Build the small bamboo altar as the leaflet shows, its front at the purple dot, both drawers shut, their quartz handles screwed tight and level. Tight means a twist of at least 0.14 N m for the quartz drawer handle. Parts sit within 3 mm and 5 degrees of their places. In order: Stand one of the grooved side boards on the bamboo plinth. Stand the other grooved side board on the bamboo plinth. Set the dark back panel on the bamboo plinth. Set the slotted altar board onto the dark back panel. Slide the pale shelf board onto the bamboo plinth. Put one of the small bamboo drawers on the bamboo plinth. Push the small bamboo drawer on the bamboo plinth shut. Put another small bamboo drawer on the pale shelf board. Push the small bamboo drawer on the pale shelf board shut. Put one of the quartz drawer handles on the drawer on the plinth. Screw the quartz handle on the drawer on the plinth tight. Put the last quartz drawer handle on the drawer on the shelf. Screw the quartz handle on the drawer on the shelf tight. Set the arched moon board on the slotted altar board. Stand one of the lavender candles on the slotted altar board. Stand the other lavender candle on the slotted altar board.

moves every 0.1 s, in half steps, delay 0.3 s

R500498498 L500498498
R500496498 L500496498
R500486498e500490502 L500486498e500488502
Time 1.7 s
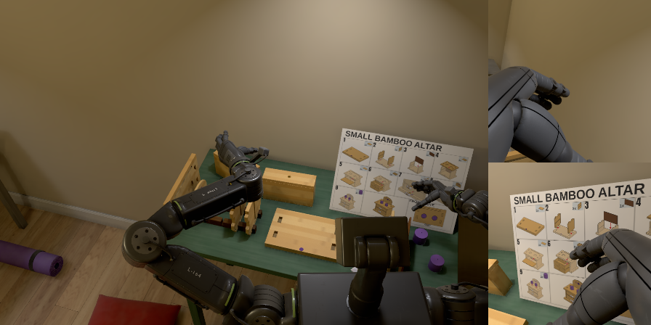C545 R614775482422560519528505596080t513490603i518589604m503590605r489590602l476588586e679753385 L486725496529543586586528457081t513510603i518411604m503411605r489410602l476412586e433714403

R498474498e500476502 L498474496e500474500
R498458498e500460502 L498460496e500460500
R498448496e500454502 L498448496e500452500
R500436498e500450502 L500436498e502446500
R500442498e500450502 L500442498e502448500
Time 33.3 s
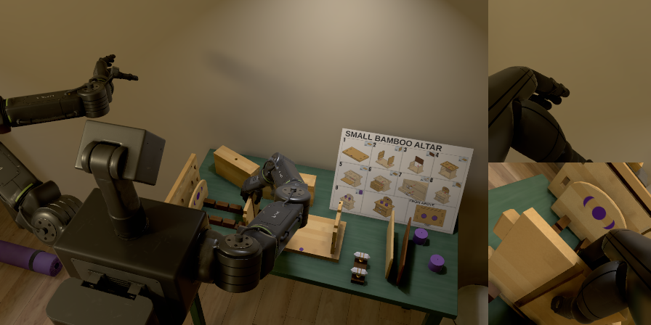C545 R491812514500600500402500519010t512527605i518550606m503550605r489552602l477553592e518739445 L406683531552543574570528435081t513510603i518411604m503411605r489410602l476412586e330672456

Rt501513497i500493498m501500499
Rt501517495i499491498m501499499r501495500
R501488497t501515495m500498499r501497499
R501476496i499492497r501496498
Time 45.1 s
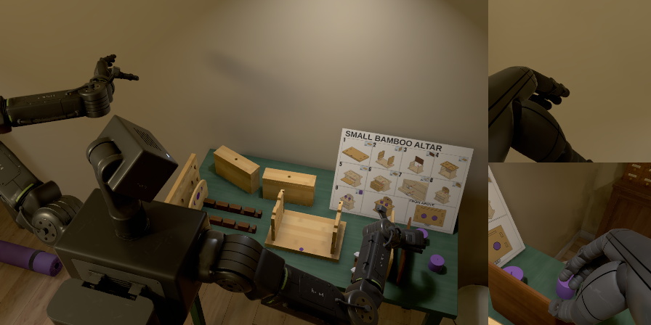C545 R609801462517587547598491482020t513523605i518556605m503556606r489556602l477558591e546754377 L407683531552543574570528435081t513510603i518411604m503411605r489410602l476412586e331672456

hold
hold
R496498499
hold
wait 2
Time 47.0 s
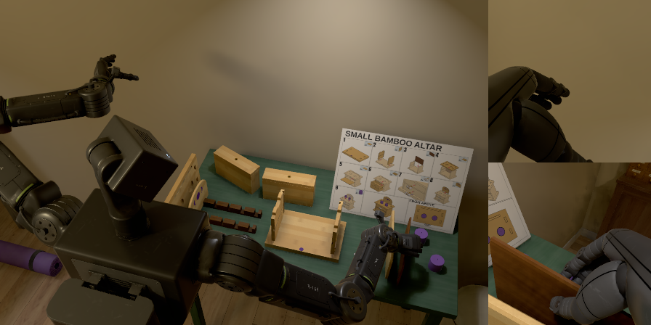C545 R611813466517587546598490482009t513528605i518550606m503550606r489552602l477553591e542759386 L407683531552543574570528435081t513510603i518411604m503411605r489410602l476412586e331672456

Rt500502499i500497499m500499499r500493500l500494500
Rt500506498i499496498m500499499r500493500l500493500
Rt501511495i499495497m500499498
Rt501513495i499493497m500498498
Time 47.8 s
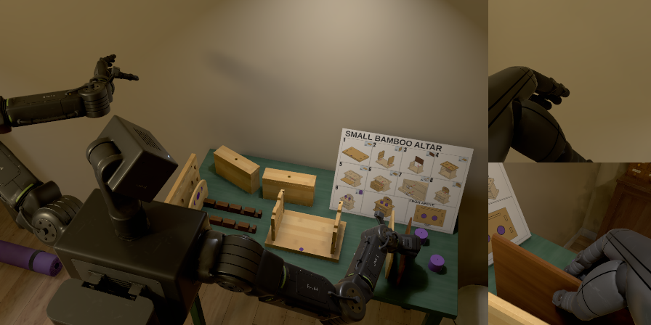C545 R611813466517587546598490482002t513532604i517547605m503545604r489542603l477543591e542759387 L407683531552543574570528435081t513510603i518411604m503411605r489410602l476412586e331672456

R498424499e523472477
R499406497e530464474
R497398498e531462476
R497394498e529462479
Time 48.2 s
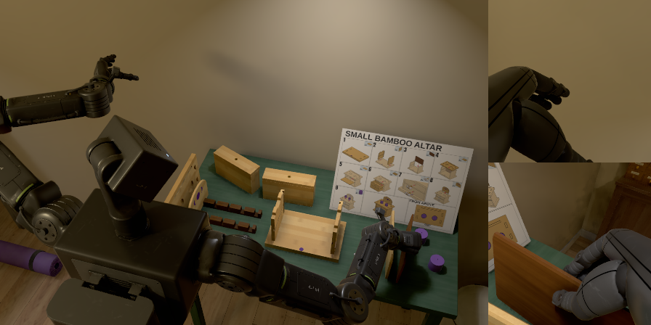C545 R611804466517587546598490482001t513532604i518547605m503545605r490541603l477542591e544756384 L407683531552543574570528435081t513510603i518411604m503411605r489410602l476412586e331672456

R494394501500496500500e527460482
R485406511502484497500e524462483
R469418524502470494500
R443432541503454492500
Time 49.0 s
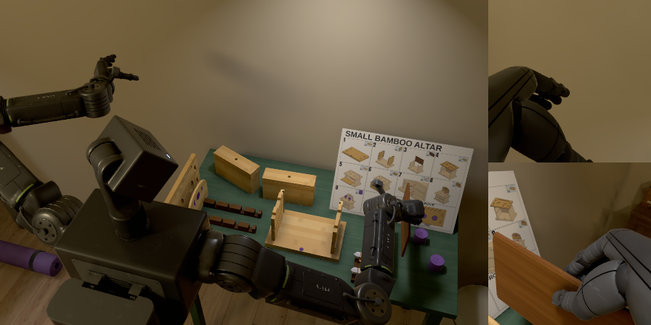C545 R600774474507586551598486511001t513532604i518547605m503545605r490541603l477542591e553744376 L407683531552543574570528435081t513510603i518411604m503411605r489410602l476412586e331672456

R378468567503428499500e513476516
R376472567503428499500
R376478567502426501500
R376482567502426501500
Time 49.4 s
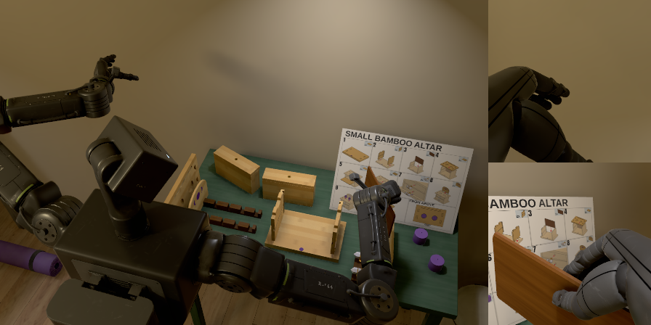C545 R579768486485585550584484551001t513532604i518547605m503545605r490541603l477542591e555739376 L407683531552543574570528435081t513510603i518411604m503411605r489410602l476412586e331672456

R380488568502426501500
R384494566500428500500
R392502564497430501500
R409508558494434498500
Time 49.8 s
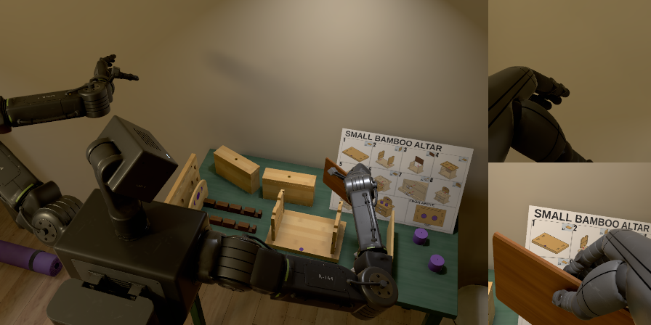C545 R559766496467585541559485580001t513532604i518547605m503545605r490541603l477542591e556739385 L407683531552543574570528435081t513510603i518411604m503411605r489410602l476412586e331672456

R427516549494442498500
R454526531495460497500
R474536516497478498500
R491536503
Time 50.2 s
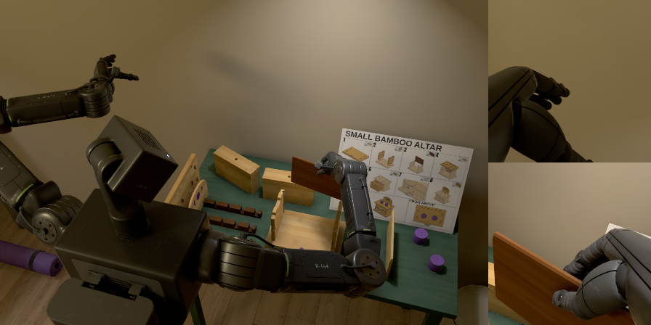C545 R542768507455587521522488597001t513532604i518547605m503545605r490541603l477542591e552742400 L407683531552543574570528435081t513510603i518411604m503411605r489410602l476412586e331672456

R497530498t499511496r500497498
R499518497
R499508497500500500500
R498502499
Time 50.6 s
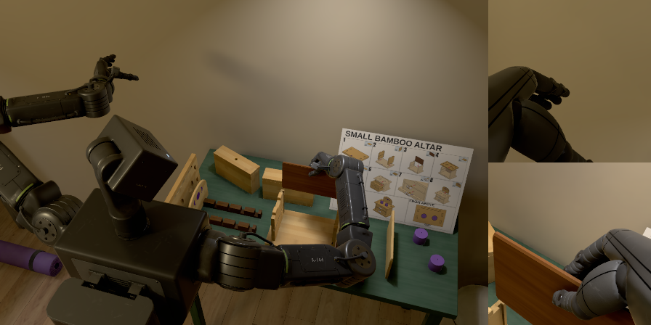C545 R539774509454587516513489599001t513532604i518547605m503545605r489541602l477542591e549745405 L407683531552543574570528435081t513510603i518411604m503411605r489410602l476412586e330672456

hold
hold
R498498496501498498500
R497500498502498497500
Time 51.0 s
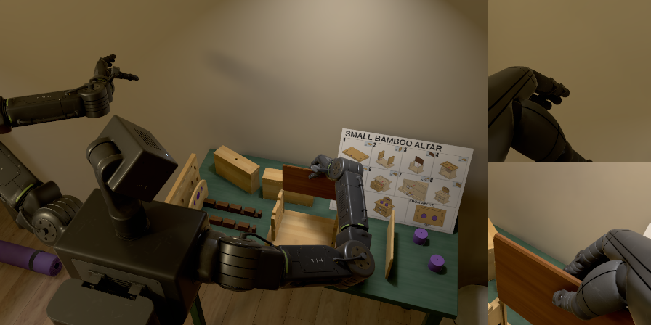C545 R539775509454587516512489599001t513532604i518547605m503544605r489541602l477542591e549745405 L407683531552543574570528435081t513510603i518411604m503411605r489410602l476412586e330672456

R497502498503498495500
R495504497502498494500
R497508498
R497510498501498498500
R497510498
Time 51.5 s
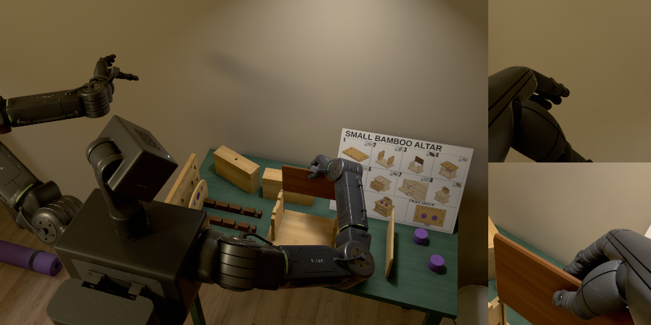C545 R539776509455588516511488599001t513532604i518547605m503544605r489541602l477542591e549745404 L407683531552543574570528435081t513510603i518411604m503411605r489410602l476412586e330672456

R496508499
R497506498502500501500
R499504497502500504500
R503504495501500506500
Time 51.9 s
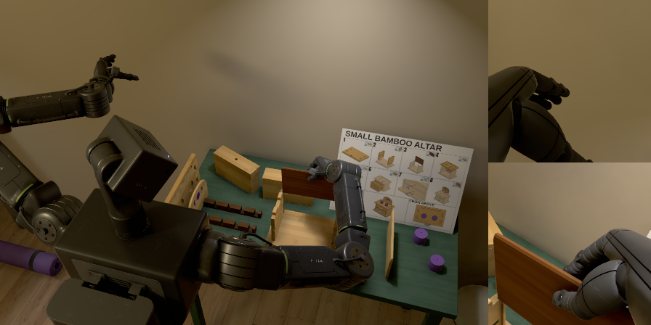C545 R538778509456588516510487599001t513532604i518547605m503544605r489541602l477542591e548746404 L407683531552543574570528435081t513510603i518411604m503411605r489410602l476412586e330672456

R505504496503500507500
hold
hold
hold
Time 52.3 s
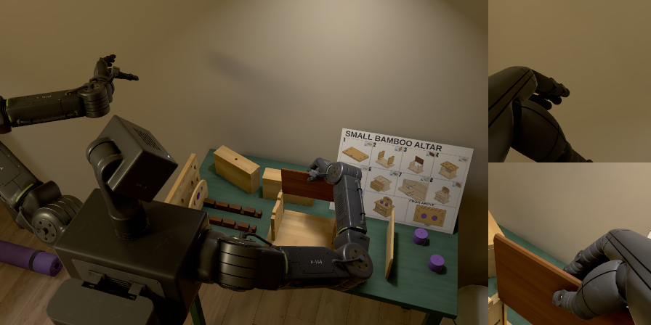C545 R539779508453587517510486599001t513532604i518547605m503544605r489541602l477542591e548747404 L407683531552543574570528435081t513510603i518411604m503411605r489410602l476412586e330672456

R499498497t498511496r501498499
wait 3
R499510497
R499524497
R499542497
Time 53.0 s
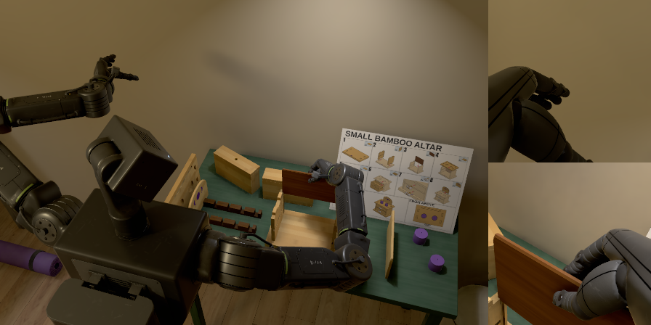C545 R539780508453586517510486598001t513532604i518547605m503544605r490541602l477542591e548747404 L407683531552543574570528435081t513510603i518411604m503411605r489410602l476412586e330672456

R499550497
R499556497
R499558497500502500500
R499558497
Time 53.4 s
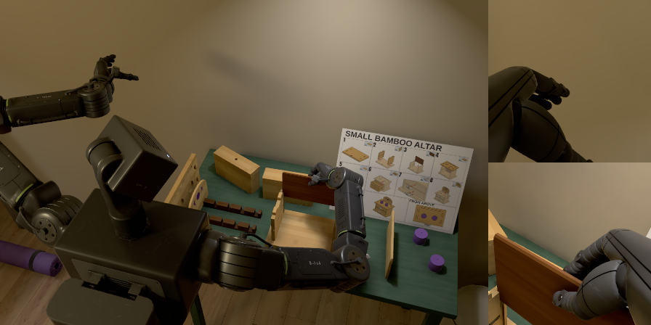C545 R539786508452586517510486598001t513532604i518547605m503544605r490541602l477542591e546750404 L407683531552543574570528435081t513510603i518411604m503411605r489410602l476412586e330672456

R499558497
R499556497500500500500
R499552497
R498546499
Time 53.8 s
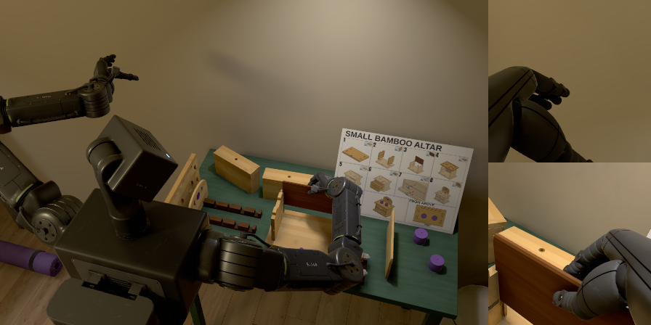C545 R539797508452586518511486598001t513532604i518547605m503544605r490541602l477542591e542754406 L407683531552543574570528435081t513510603i518411604m503411605r489410602l476412586e331672456

R499538497
R497528498
R499518497
R499510497
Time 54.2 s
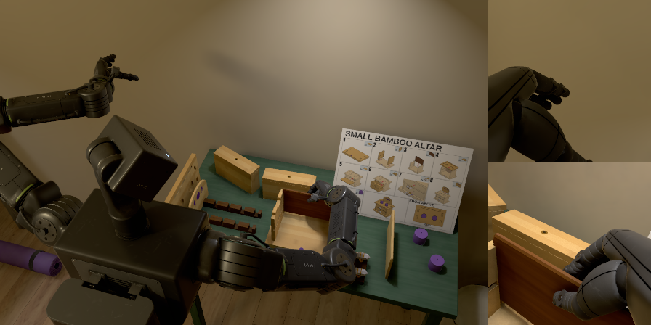C545 R539806508452586517511486598001t513532604i518547605m503544605r490541602l477542591e539757408 L407683531552543574570528435081t513510603i518411604m503411605r489410602l476412586e331672456

hold
hold
Rr500499499
hold
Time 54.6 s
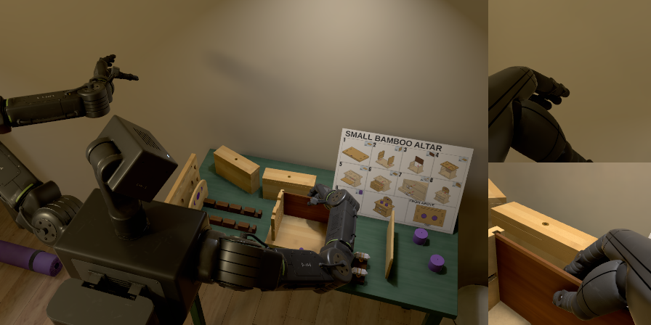C545 R539808508452586518511486598001t513532604i518547605m503544605r490541602l477542591e538757409 L406683531552543574570528435081t513510603i518411604m503411605r489410602l476412586e330672456

Rt499508497i500494498m501499499
Rt500503499i500498499m500499500r500499500
R498502499502498501500t500499500i500501500m500501500r500500501l500501500
Rt500499500i500501500r500501500l500502500
R499498497503498499500t499498500i500502500m500502500r500502500l500503500
R502490497501500498500t500498500i500502500m500503500r500503500l500503500
R506478495498502499500t500494500i500506500m500508500r500508500l499507500
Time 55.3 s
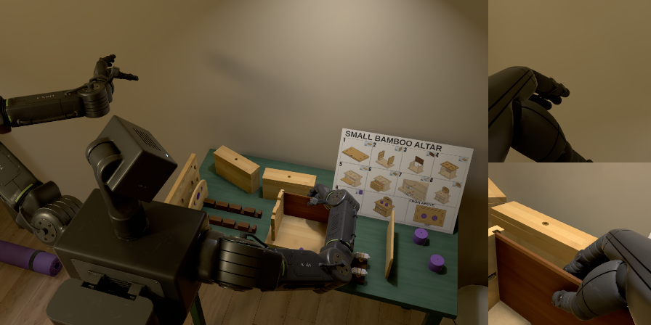C545 R539808508452586518510486598004t513530604i518549606m503545605r489542602l477543591e537758409 L407683531552543574570528435081t513510603i518411604m503411605r489410602l476412586e331672456

R512460494t500495500r500512500l500511500
R516442491
R518442491m500503501l500506500
R515454493
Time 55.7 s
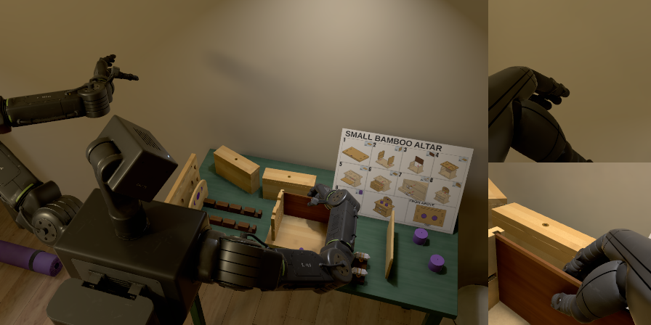C545 R540806508452586518511486598012t513527604i518553606m503551605r489547602l477548591e539756408 L407683531552543574570528435081t513510603i518411604m503411605r489410602l476412586e331672456

R508472496l500501500
hold
hold
hold
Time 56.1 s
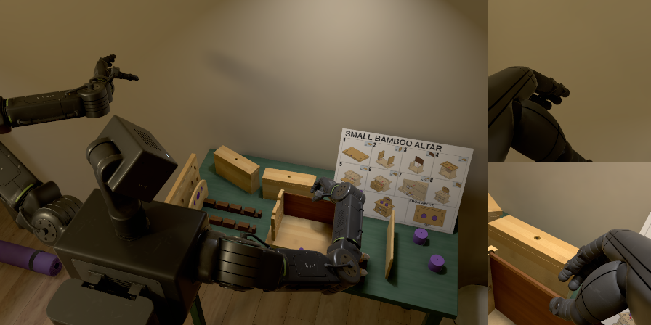C545 R543797507452586518511486598018t513524604i518555606m503555606r489555602l477556591e542754405 L407683531552543574570528435081t513510603i518411604m503411605r489410602l476412586e330672456

R499498497
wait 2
R507484490503508502500e513492485 L501504506502506504500
R516464480505516503500 L501510516504512508500e492524509
R530440467509526504500 L506522531507524515500e483548515
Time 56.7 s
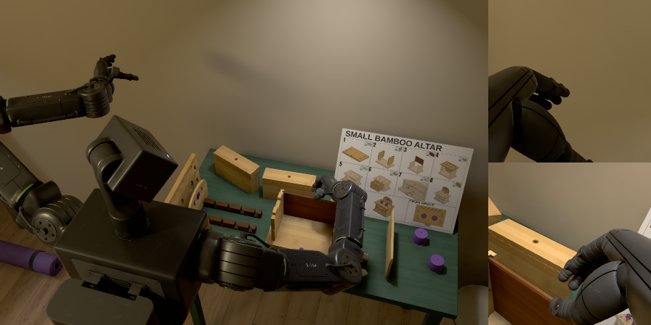C545 R543797507452586518511486598018t513524604i518555606m503555606r489555602l477557591e543753405 L407683531552543574570528435081t513510603i518411604m503411605r489410602l476412586e331672456

R540422457513534506500 L506534543510534521500t500498501i500502501m500503500r500503500l500502501e479566517
R544410450516540509500 L509546555513544526500t500492501i500508501m500508500r500509500l500506503e480570515
R542408449516540509500 L510556560517550531500t500489501i500512501m500512500r500512500l500508504e483572515
R534420458514534507500 L512566560521554534500t500488500i500512500m500512500r500512500e489568516
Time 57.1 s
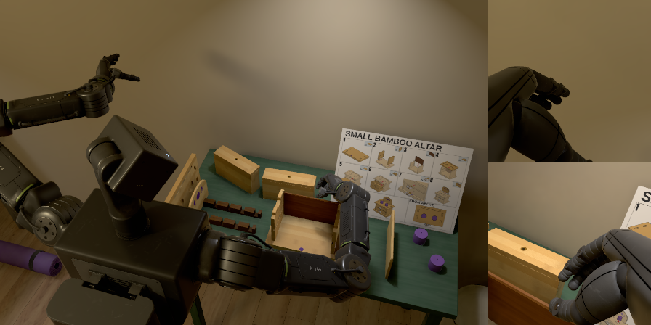C545 R549786502454584531528481594018t513524604i518555606m503555606r489555602l477557591e548750395 L408687538558545567556537426081t513509604i518412605m503412605r489412602l476414587e328678458

R526438469511524505500 L513576558524554536500t500488500i500511500m500512500r500512500l500506503e498558520
R514464483507514505500 L515588552525556537500t500488500i500511500m500512500r500512500l501509502e506548523
L516598543527554538500t500494500i500502500m500501500r500506500l501509502e512546528
R501496496 L518604530528552537500t501480497i500509499m500504499r500505500l500509500
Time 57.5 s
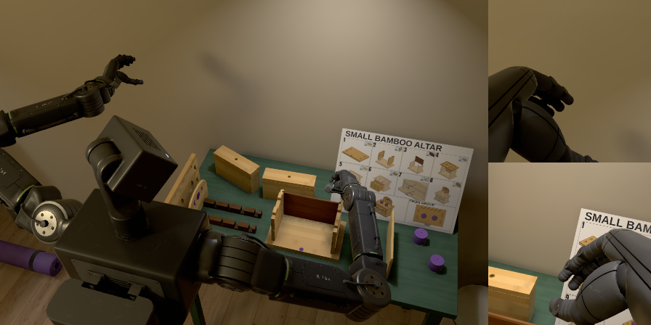C545 R555772495459579546547475585018t513524604i518555606m503555606r489555602l477557591e554742382 L412699548568551553521555419054t513494604i518428606m503427605r489428602l476422591e326690461

L519606518527548535500t500497500i500504500m500504500l500503500
L518608505527544535500t500489498i500508499m500506499l500503500
L516610494527540535500t499506501i500499500m500503500
L515614486528538534500i500499500
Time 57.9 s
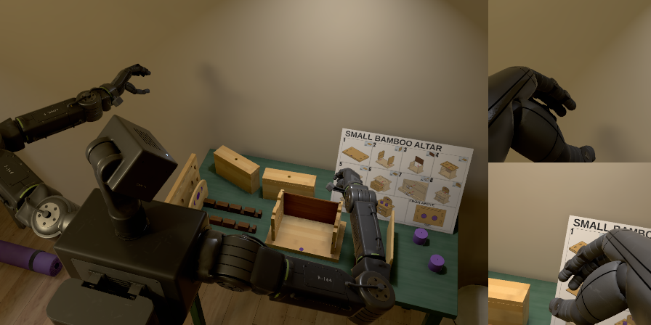C545 R556772495459578547548475584018t513524604i518555606m503555606r489555602l477557591e555741380 L415715553570558542487568428034t513480604i518436605m503432605r489434602l477432592e328700466

R498498499 L514622476531538536500
L517630465533540540500
L519632455535538544500
L521628444534538546500
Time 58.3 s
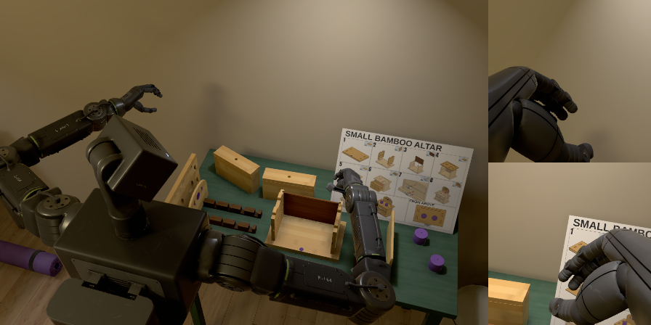C545 R556771495459578547548475584018t513524604i518555606m503555606r489555602l477557591e555741380 L419739551564568535451572450038t512486604i518436605m503435605r489434602l477433592e331720468

L522620440535538548500
L520612439532538549500
L519602440531538550500
L518592442528538554500
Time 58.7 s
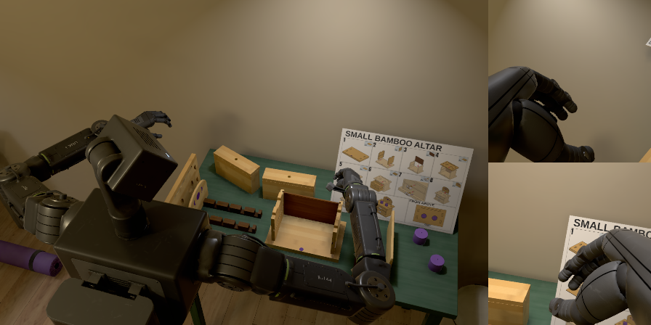C545 R556771495459578547548475584018t513524604i518555606m503555606r489555602l477557591e555741380 L422759543554576537427564476038t512486604i518436605m503435605r489434602l477433592e334730466

L518580446526540554500e517490521
L519568452524540553500e522490525
L517558458522540552500
L514548466520538548500
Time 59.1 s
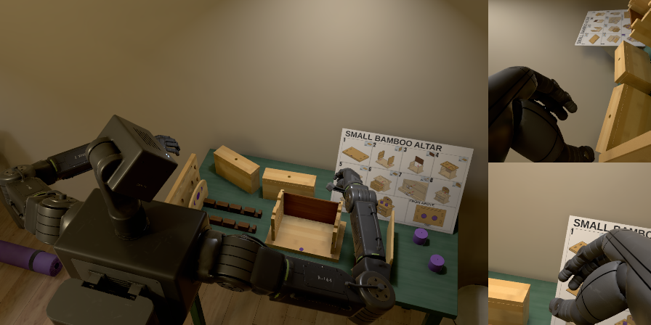C545 R556772495459578547548475584018t513524604i518555606m503555606r489555602l477557591e555741380 L425777533537583541408538506038t512486604i518436605m503435605r489434602l477433592e335730468

L512538472516534543500
L509530477514528536500
L506520485509522526500
L502512489505514518500
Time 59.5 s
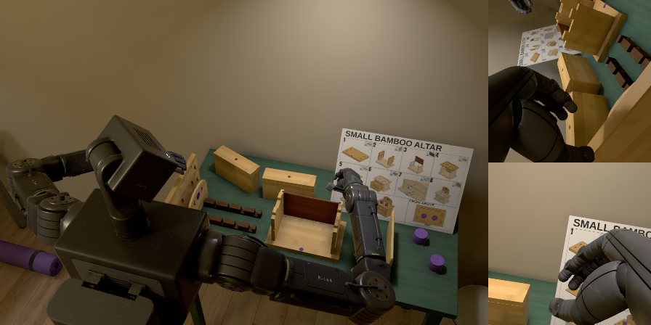C545 R556772495459578547548475584018t513524604i518555606m503555606r489555602l477557591e555741380 L427787527520586546406504534038t512486604i518436605m503435605r489434602l477433592e340728473

L502504494503508509500
hold
hold
hold
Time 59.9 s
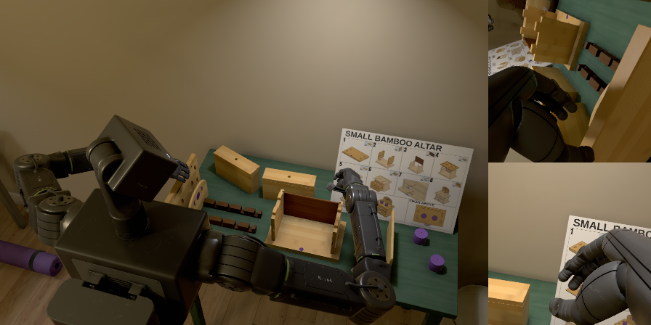C545 R556772495459578547548475584018t513524604i518555606m503555606r489555602l477557591e555741380 L428790525515587548409493542038t512486604i518436605m503435605r489434602l477433592e343728475

hold
L498498499
L497498498
L498498496
L498498496
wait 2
L500506500
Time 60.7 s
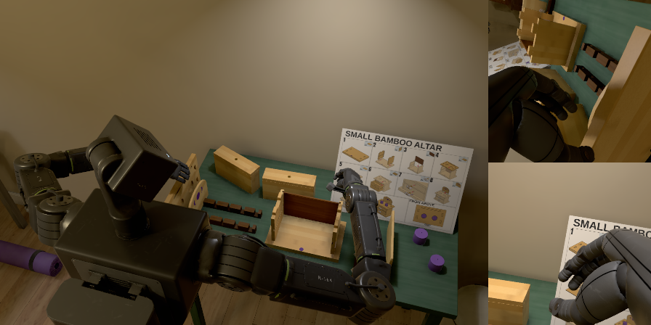C545 R556772495459578547548475584018t513524604i518555606m503555606r489555602l477557591e555741380 L428789525515587548409493542038t512486604i518436605m503435605r489434602l477433592e343727475

L501516503
L503530507500498500500
L502544511
L503556514
L504560515
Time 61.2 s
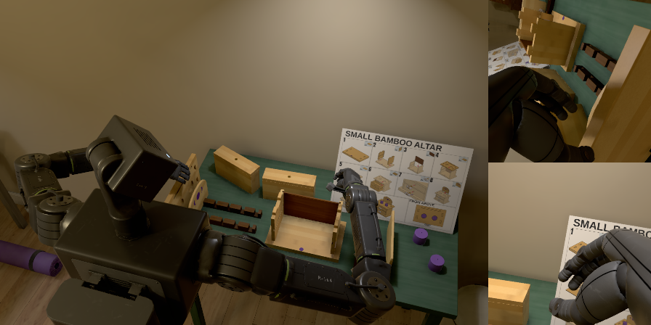C545 R556772495459578547548475584018t513524604i518555606m503555606r489555602l477557591e555741380 L428791525515587548409493542038t512486604i518436605m503435605r489434602l477433592e344729476

L505552511
L503538507t500497500i500502500m500502500r500503500l500502500
L501522503t500495500i500505500m500504500r500505500l500504500
Lm500504500r500505500
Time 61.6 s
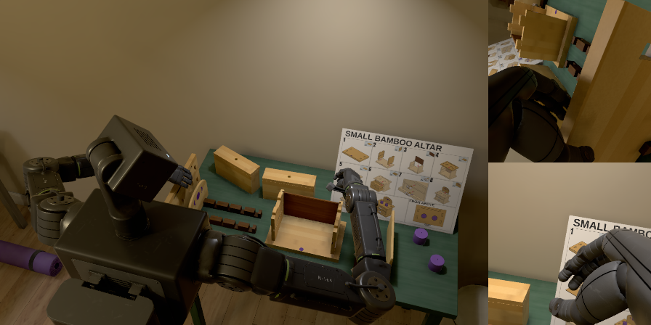C545 R556772495459578547548475584018t513524604i518555606m503555606r489555602l477557591e555741380 L429801528515587547409493541038t512486604i518436605m503435605r489434602l477433592e348734476

L498504499t500495500i500504500m500504500r500505500l500504500
Lt500496500i500504500m500504500r500505500l500504500
Lt500496500i500504500m500504500r500505500l500504500
L498500499t500496500i500504500m500504500r500505500l500504500
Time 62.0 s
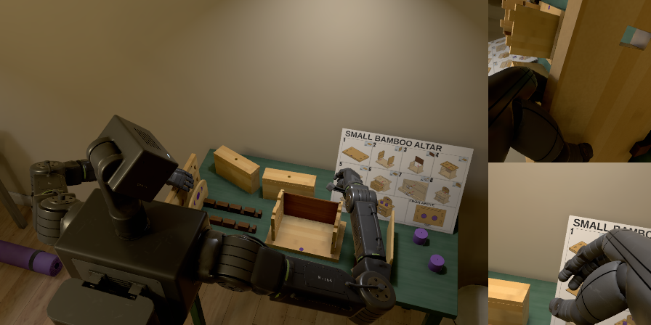C545 R556772495459578547548475584018t513524604i518555606m503555606r489555602l477557591e555741380 L429805529515587548409493541029t512481605i518441605m503440605r490440602l477437592e350736476

Lt500496500i500504500m500504500r500505500l500505500
Lt500496500i500504500m500504500r500505500l500505500
Lt500495500i500505500m500504500r500505500l500505500
Lt500495500i500505500m500504500r500505500l500506500
